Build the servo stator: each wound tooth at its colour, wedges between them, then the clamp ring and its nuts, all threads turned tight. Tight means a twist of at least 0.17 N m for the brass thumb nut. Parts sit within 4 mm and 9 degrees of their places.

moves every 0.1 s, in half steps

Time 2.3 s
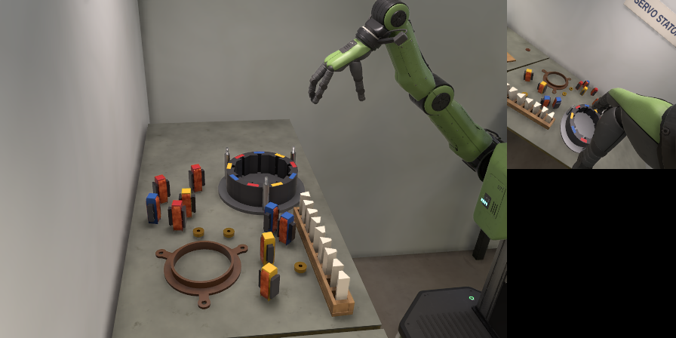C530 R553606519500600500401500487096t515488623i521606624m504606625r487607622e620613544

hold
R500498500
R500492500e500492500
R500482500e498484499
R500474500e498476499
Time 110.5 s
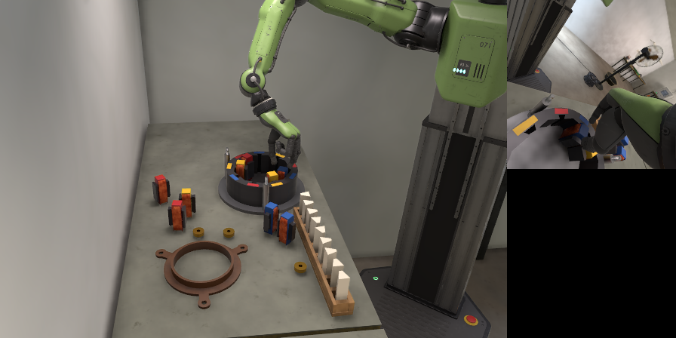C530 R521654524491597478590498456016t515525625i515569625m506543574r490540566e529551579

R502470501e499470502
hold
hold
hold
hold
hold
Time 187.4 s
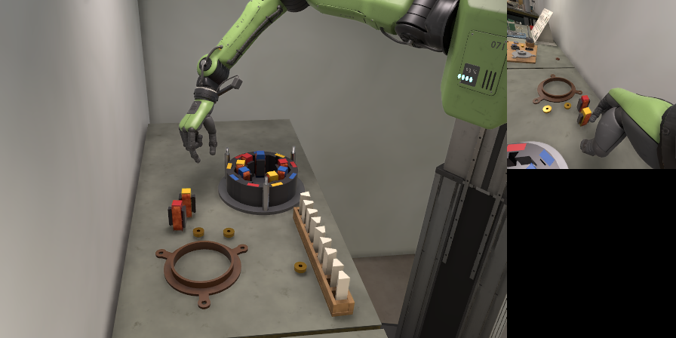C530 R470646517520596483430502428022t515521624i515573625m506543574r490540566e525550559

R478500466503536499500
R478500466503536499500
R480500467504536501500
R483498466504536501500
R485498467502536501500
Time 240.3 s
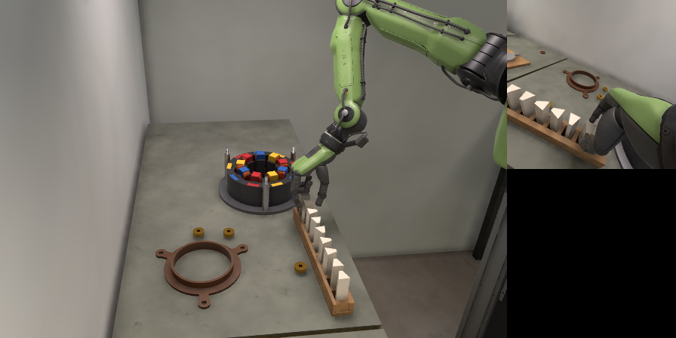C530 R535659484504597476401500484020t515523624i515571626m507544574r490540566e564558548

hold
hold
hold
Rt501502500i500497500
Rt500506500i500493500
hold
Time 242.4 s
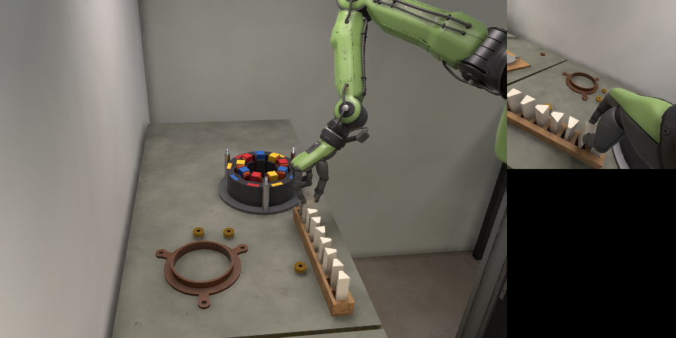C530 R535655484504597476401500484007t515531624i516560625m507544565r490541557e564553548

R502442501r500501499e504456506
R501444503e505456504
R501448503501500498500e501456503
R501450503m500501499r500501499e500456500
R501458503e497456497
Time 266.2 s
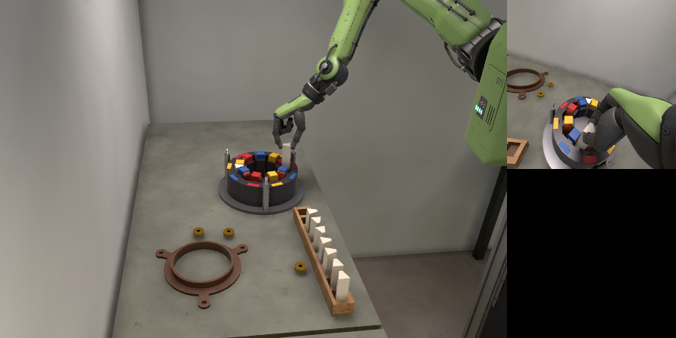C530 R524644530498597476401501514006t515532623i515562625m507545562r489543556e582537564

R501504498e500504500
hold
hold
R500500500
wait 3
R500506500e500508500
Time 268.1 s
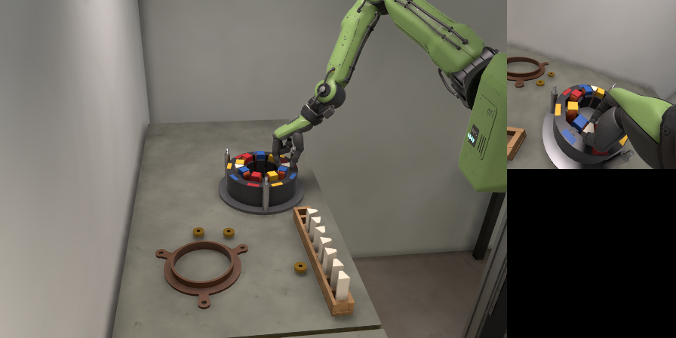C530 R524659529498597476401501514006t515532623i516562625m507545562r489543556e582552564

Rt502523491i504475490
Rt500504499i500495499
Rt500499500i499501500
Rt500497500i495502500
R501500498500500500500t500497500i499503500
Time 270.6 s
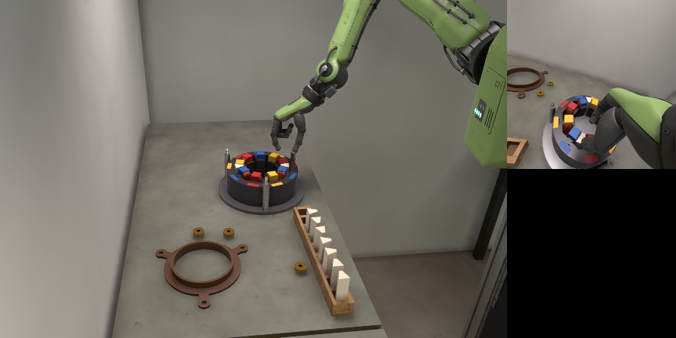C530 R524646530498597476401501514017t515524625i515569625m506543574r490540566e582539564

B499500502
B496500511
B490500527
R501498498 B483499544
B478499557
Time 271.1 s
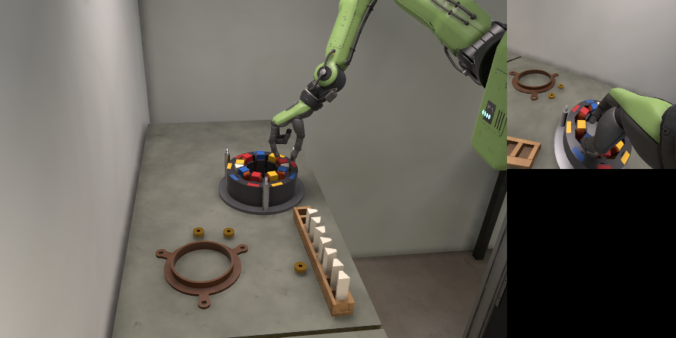C530 R523646518500597476400501505017t515524625i515569625m506543574r490540566e579539560

B475499565
R501498496 B473498569
B473498570
B475498565
B478499555
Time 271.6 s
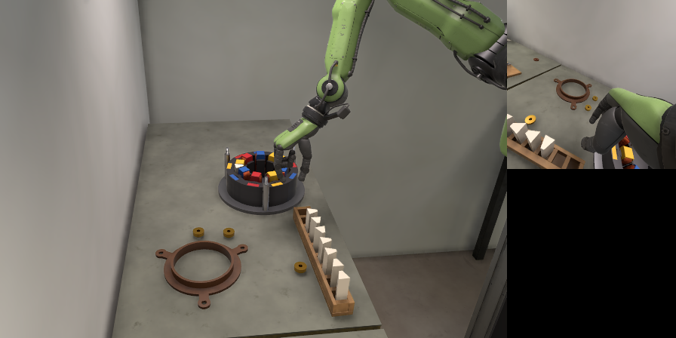C530 R525645488506597477402501480017t515524625i515569625m506543574r490540566e569538541

R499500502 B483499543
B489499528
B496500512
R497502501
hold
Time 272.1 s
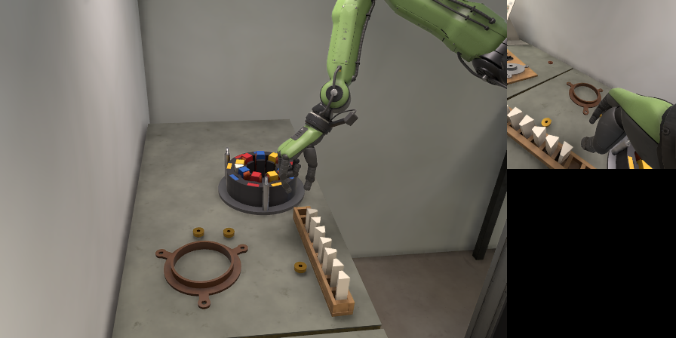C530 R527645480508597477404501473017t515524625i515569625m506543574r490540566e566539535

hold
R502500501
hold
hold
hold
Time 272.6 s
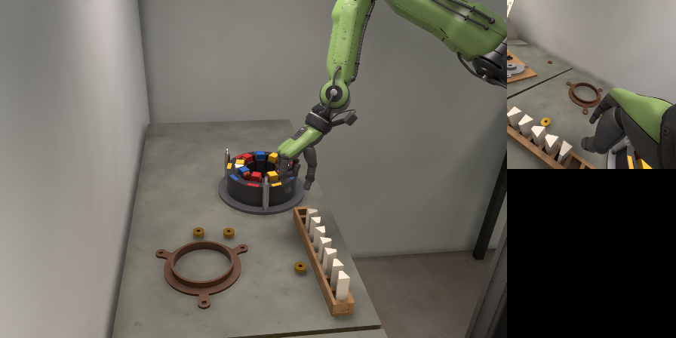C530 R527646480508597477404501473017t515524625i515569625m506543574r490540566e566539535

R519502490500506500500t500498500i500502501
R537502480499514502500
R548500475499518502500
R544498478499516502500
R526500486
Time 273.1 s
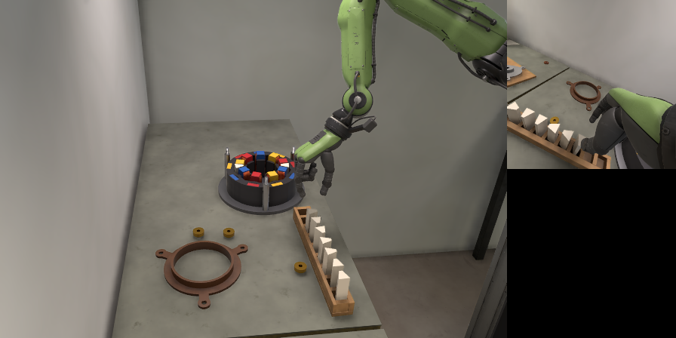C530 R535646476504597476401500484020t515523625i515571626m506543574r490540566e564537529

R510502497500504500500
hold
R500500500500500500500
hold
hold
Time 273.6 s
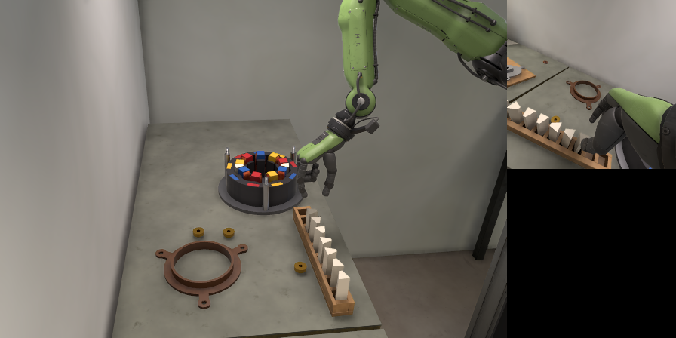C530 R537646475504597476401500486020t515523625i515571626m506543574r490540566e563536527

R500504500
R500516500e500516500
R500528500e501530503
R501530498e502532501
R499520497e500520500
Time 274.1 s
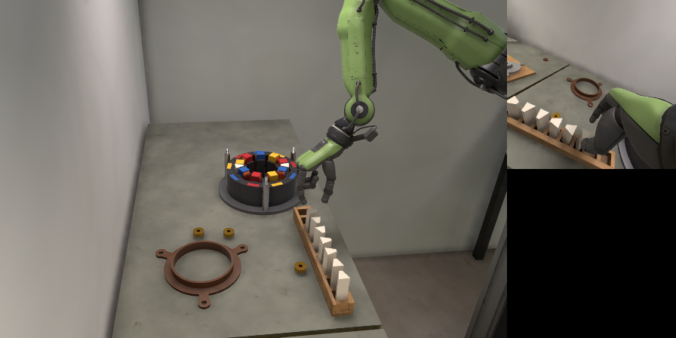C530 R537651475504597476401500486020t515523625i515571626m506543574r490540566e563541527

Re500506500
R500500500
hold
hold
hold
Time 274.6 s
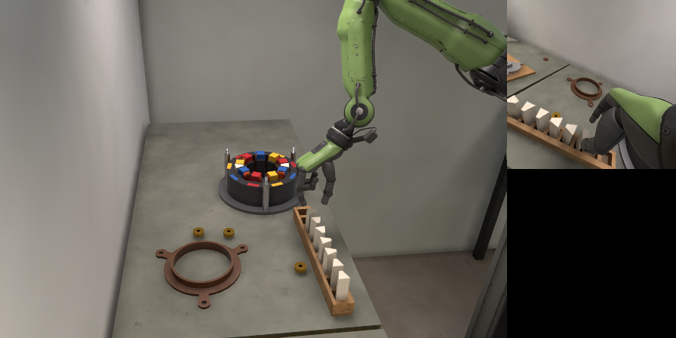C530 R537652475503597476401500486020t515523625i515571626m506543574r490540566e563542527

R500504500
R500518500e500518500
R501534498e501534503
R501538498e500540500
R500528500e501528498
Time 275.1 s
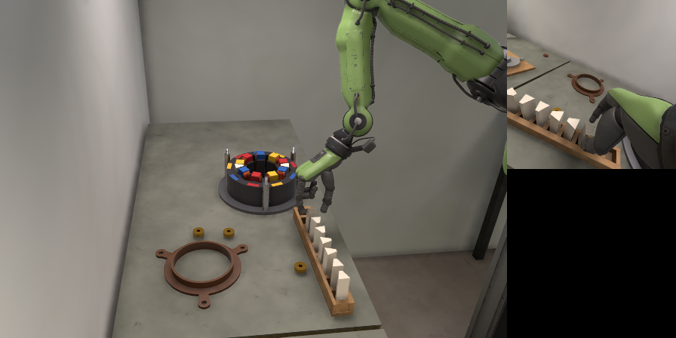C530 R537658475504597476401500486020t515523625i515571626m506543574r490540566e563548527

R500512500e500512500
Re500502500
hold
R500500500
hold
Rt500507500i500493500
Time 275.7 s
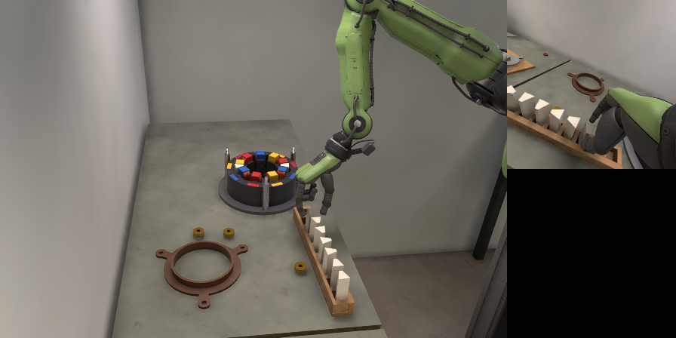C530 R537659475504597476401500486020t515523625i515571626m506543574r490540566e563550527

hold
Ri500492499
Rt500506499i500492499
Rt500505500i501493500
Rt501509498i501491498
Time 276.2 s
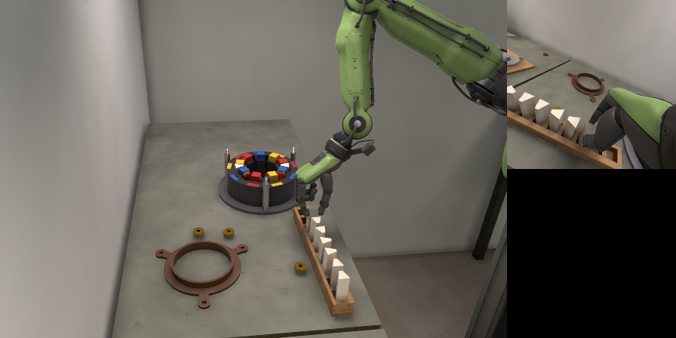C530 R537659475504597476401500486009t515529625i515563626m506543574r490540566e563550527

Rt502524491i504477490m500500497r500500498
Rt505537482i507464480r500500497
Rt505540479i508463478m500500497
Rt505541479i508462478m500500497r500500497
Rt505540480m500500497r500500497
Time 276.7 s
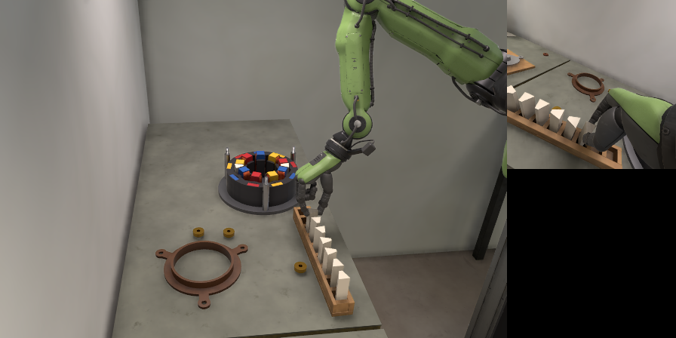C530 R537659475504597476401500486006t515532624i516562625m507544570r490540562e563550527

Rm500500497
Ri508461478m500500497r500500497
hold
R500490500m500500497r500501497e502492501
R500476500e502478501
R500462500m500500497r500501498e501464503
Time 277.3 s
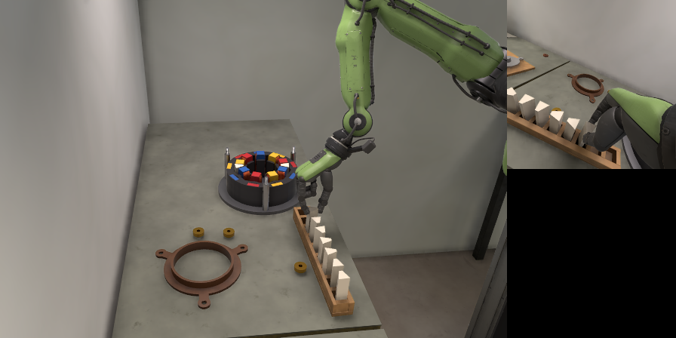C530 R536657475504597476401500486006t515532624i516562625m507544565r490541558e563547527

R500450500e504456508
R500440500e508454514
R502444501m500501499r500501499e507454511
R502450501e502456505
R500452500e500456500
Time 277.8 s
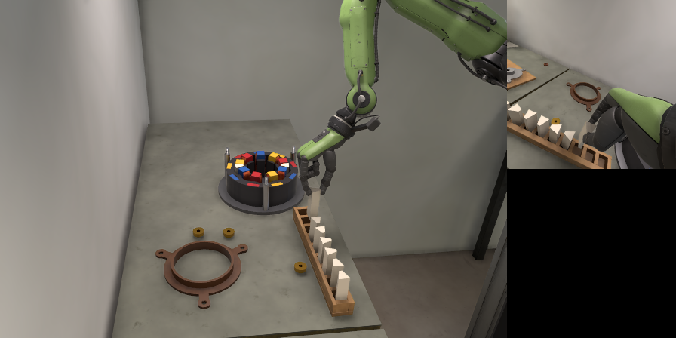C530 R537643475503597475401499485006t515532624i516562625m507545563r490542556e564535529

R500454500e500456500
R499452502e501456503
R499452502e501456503
R499458502e498456495
R502472501e492462486
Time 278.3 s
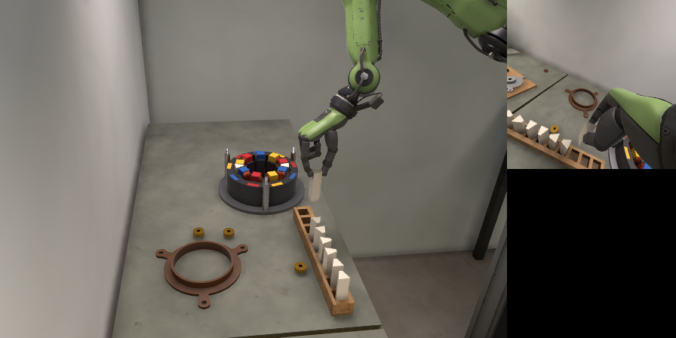C530 R536631475503597475401499486006t515532624i516562625m507545563r490542556e564522528

R500488500
hold
hold
hold
hold
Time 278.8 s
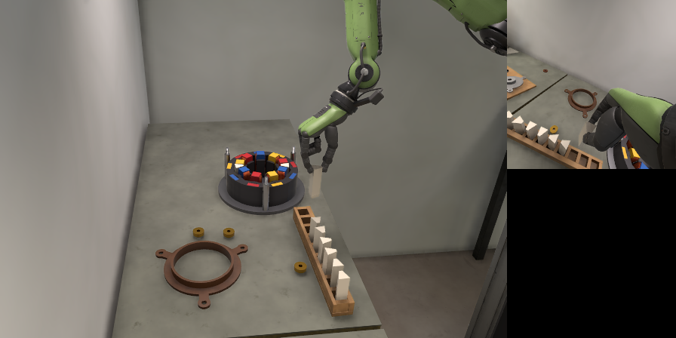C530 R536630476503597476401500486006t515532624i516562625m507545563r490542556e563520527

B501500500
B510500500
B525500500
R495502496 B539500499
B546500499
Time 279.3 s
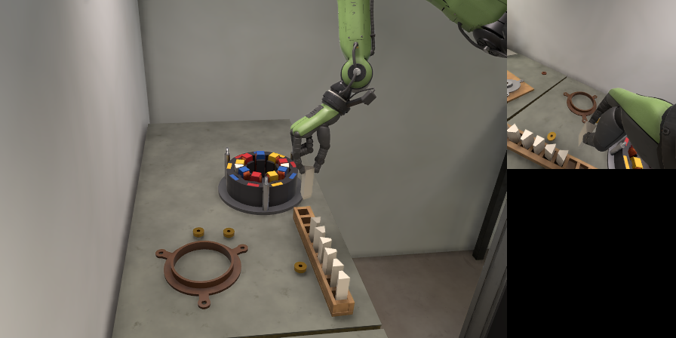C530 R529629472503597476401499486006t515532624i516562625m507545563r490542556e555520524

B543500500
Rt506540479r500501500 B532500500
B515500500
hold
hold
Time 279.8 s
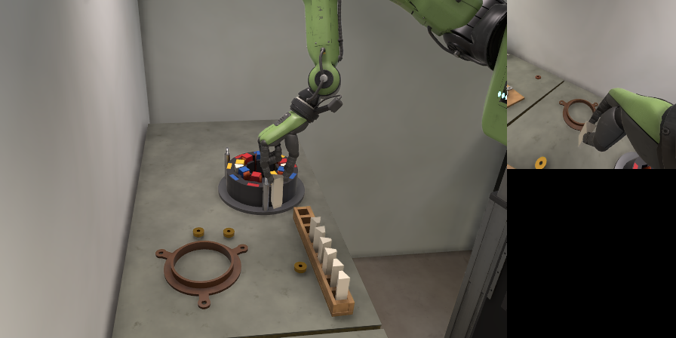C530 R515630466504597476401500486006t515532624i516562625m507545563r490543556e542520518

hold
hold
hold
hold
R504498501
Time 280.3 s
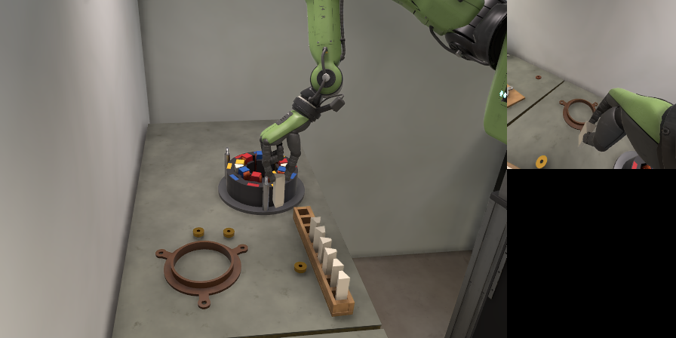C530 R515630466504597476401500486006t515532624i516562625m507545563r490543556e542520518

hold
hold
R484504509501494498500
R469510521501486496500
R459516540501478496500t507539480
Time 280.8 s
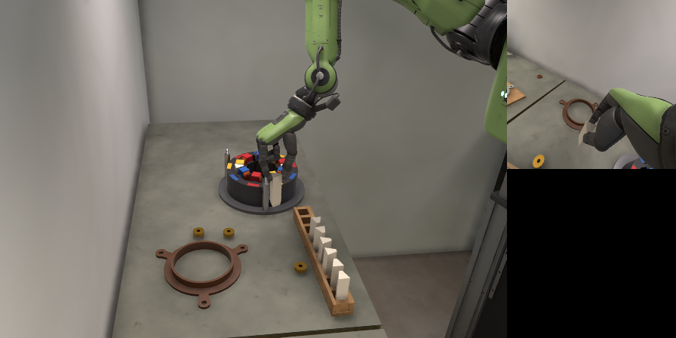C530 R513631468506597477402501481006t515532624i516562625m507545563r490543556e543522522

R455522558501474496500
R458530572501472498500
R465532579503472499500
R468530580502472501500
R470520581500474500500
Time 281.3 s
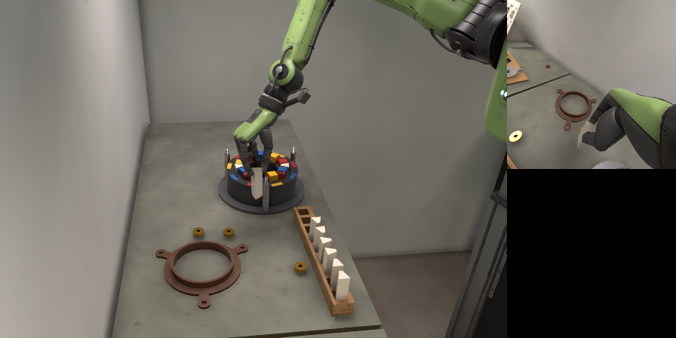C530 R503637485513597480409503459006t516532624i515562625m507545563r490543556e551534540

R471508579498474499500
R472494575497474501500
R476484570497472501500
R481476568497470501500
R495480564497470503500
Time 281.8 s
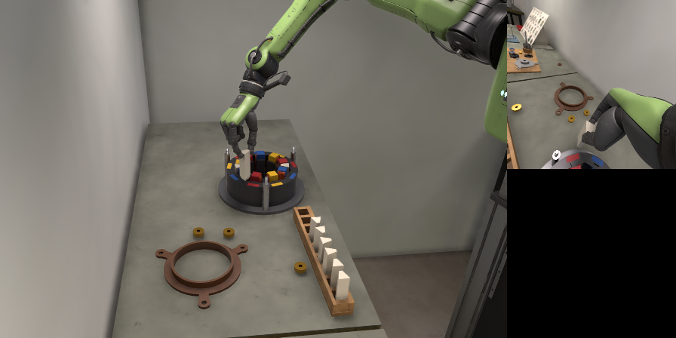C530 R496636508517597482424501435006t517532624i515562625m507545563r490543556e555540546

R508488558496470505500
R516498544496476505500
R517504530499484504500t504539480
R510504512499492502500
hold
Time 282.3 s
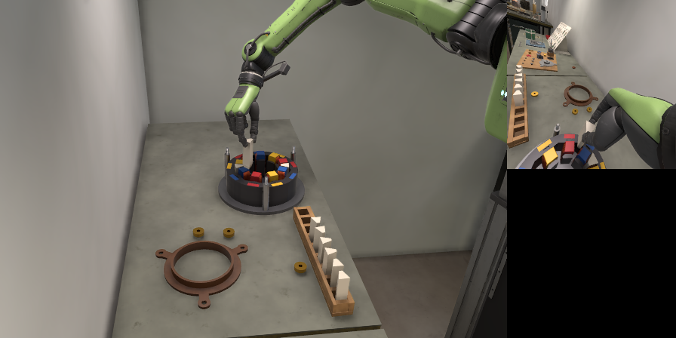C530 R499635519517597482437496423006t517532624i515562625m507545563r490543556e558544549

hold
hold
hold
R500500500
R500506500e498506499
R500514500e498514499
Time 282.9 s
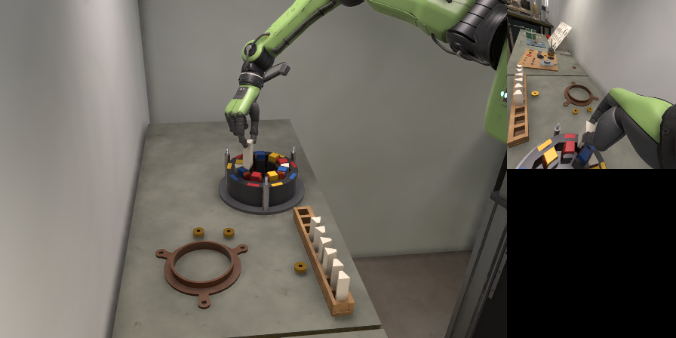C530 R499636518517597482437496422006t516532624i515562625m507545563r490543556e558544549

R501514498e498514499
Re498508499
hold
R500498500
hold
hold
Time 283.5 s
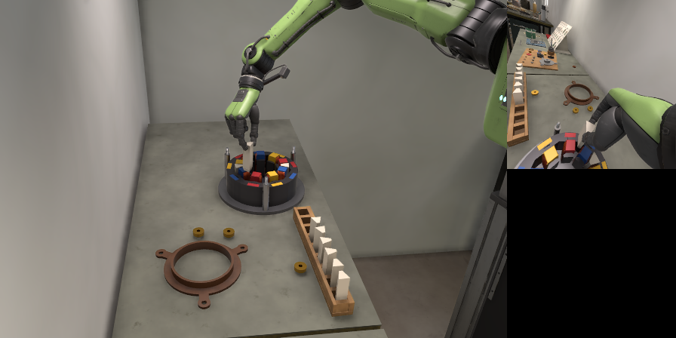C530 R499638518517597482437496422006t516532624i515562625m507545563r490543556e558546549

Rt503539480i508461477
hold
hold
hold
hold
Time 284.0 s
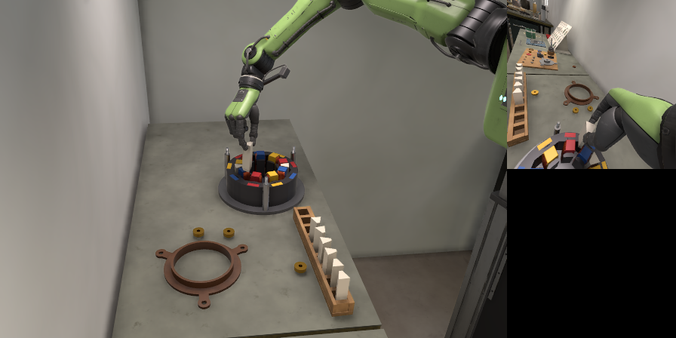C530 R499638518517597482437496422006t514532624i516562625m507545563r490543556e558546549

hold
hold
R501502498
R501504498
R500506500
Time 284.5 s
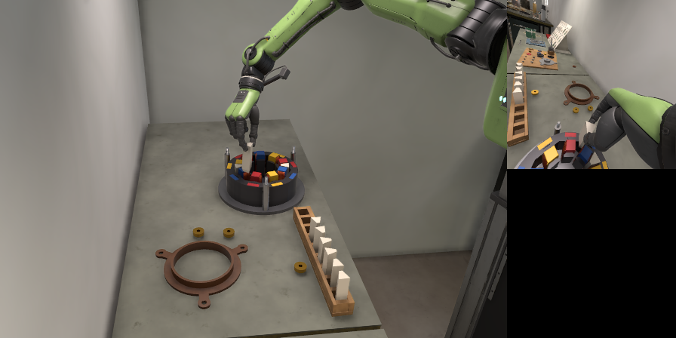C530 R499638518517597482437497422006t514532624i516562625m507545563r490543556e558546549

R500506500e498508499
R500506500e499508497
R500508500e499510497
R498508499t508539480e498508499
R500508500e498510499
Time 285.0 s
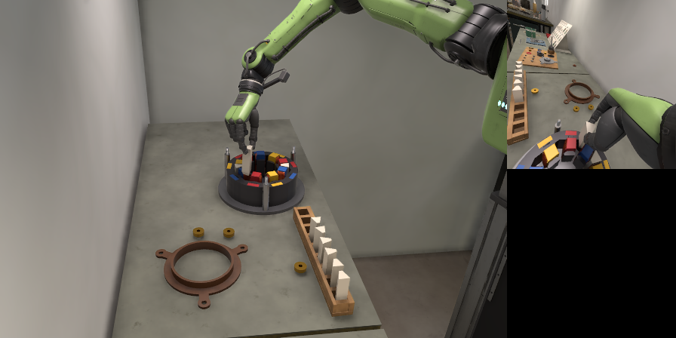C530 R499641518517597482437497422006t514532624i516562625m507545563r490543556e558548549

R500508500e498508499
R501510498e498510499
R501510498e498510499
R500508500e498508499
R500508500e498508499
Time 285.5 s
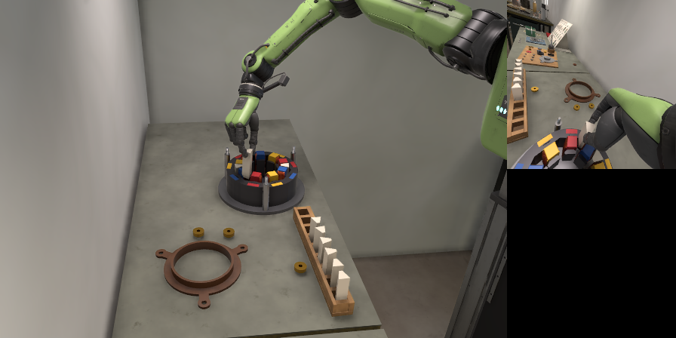C530 R499643518517597482437497422006t514532624i516562625m507545563r490543556e558551549

R500508500e498508499
R501506498e498506499
R500504500e498504499
R500502500e498504499
R500502500
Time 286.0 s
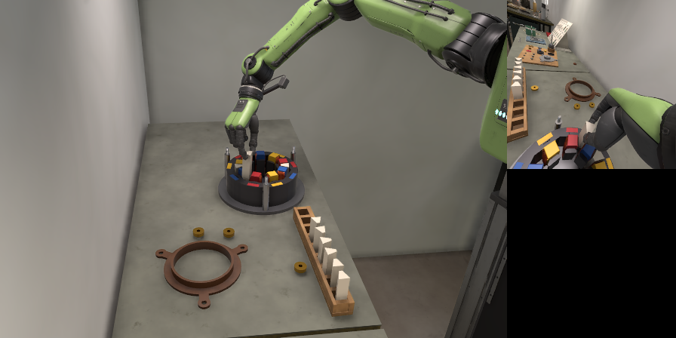C530 R499645518517597482437497422006t514532624i516562625m507545563r490543556e558553549

hold
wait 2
R501510498e498510499
R501526498e498526499
R500542500e498538499
R498550499e498546499
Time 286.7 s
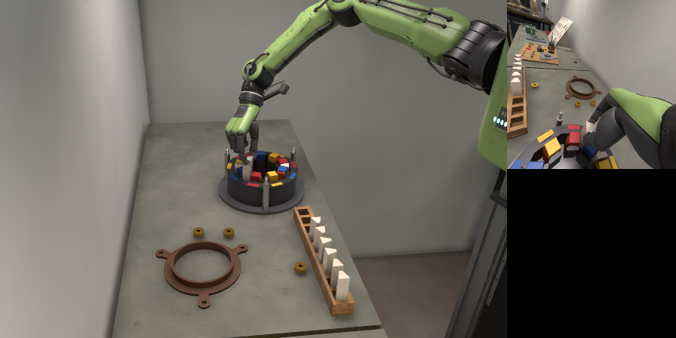C530 R499648518517597482437497422006t515532624i516562625m507545563r490543556e558558549

R498550499e500546500
R498544499e498544499
R500530500e498534499
Re498516499
hold
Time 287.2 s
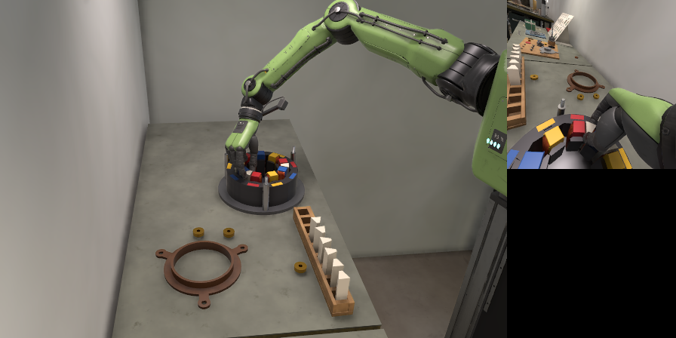C530 R499659518517597482437497422006t515532624i516562625m507545563r490543556e558567549

hold
hold
Rt507537482i507462479
Rt503519494i503480493
Rt499500500i500501500
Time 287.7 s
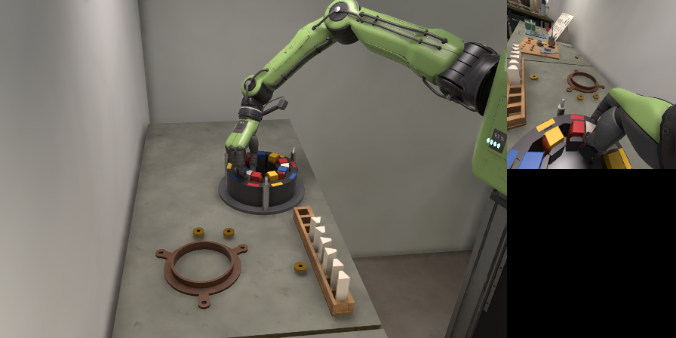C530 R499659518517597482437497422007t516531624i516562626m507545563r490543556e558567549

Rt499499500i500502500
Rt499498500i499503500
Rt500497499i500503499
Rt500493499i500505499m500499503r500499503
Rt500494500m500499507r500499505
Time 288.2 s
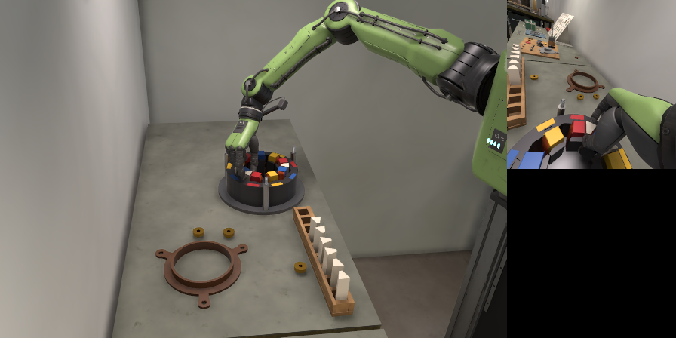C530 R499659518517597482437497422012t515528624i516566625m507545563r490543556e558567549

Rt500497500i499502500m500498507r500499505
Rm499500506r500499506
Rt500501500m499500505r500499505
Rm500500502r500499504
Rm500500502r500499502
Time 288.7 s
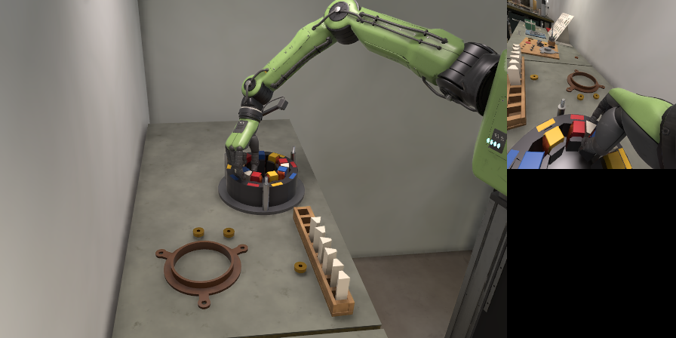C530 R499659518517597482437497422017t515524624i515569625m506543572r490541564e558567549

Rm500501502r500499501
R500496500
R500488500e498488499
R501476498e498474499
R501464498e498462499
R503454499e498458499
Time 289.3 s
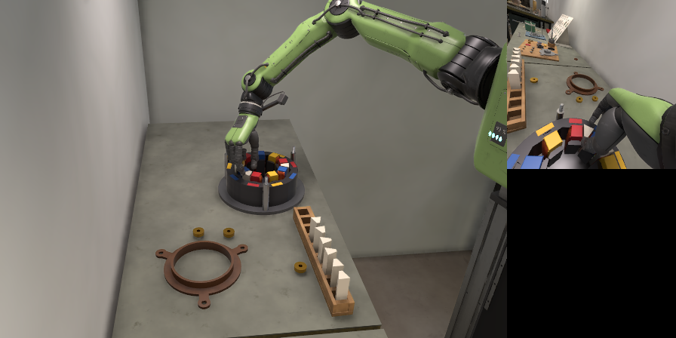C530 R498656518517597482437496422017t515524624i515569625m506544574r490540566e558562549

R502444501e499454497
R502442501e499452497
R503450499502500501500e498454499
R504452500e498454499
R504454500e500456500
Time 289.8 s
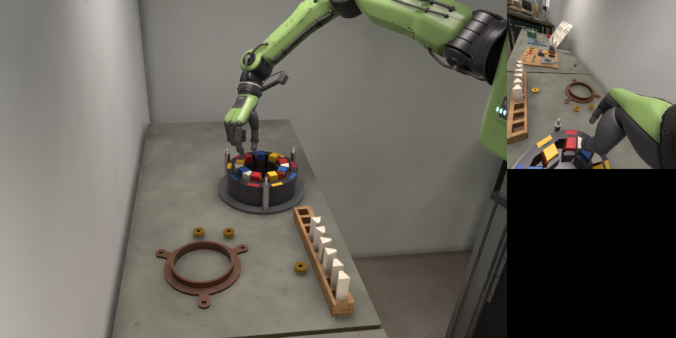C530 R498641518517597482438496422017t515524624i515569625m506544574r490540566e558550548

R503452499e500456500
R504452500e500456500
R504452500e500456500
R502452501e500456500
R502450501e500454500
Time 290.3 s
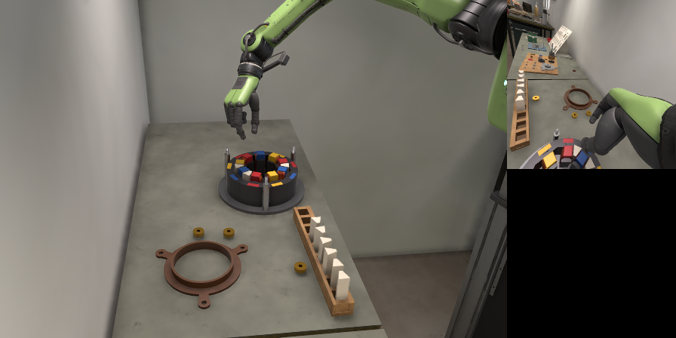C530 R498629518517597482438496422017t515524624i515569625m506544574r490540566e558537548

R503452499e500456500
R504454500e500456500
R504458500e500456500
R504466500e502460501
R503478499e500474500
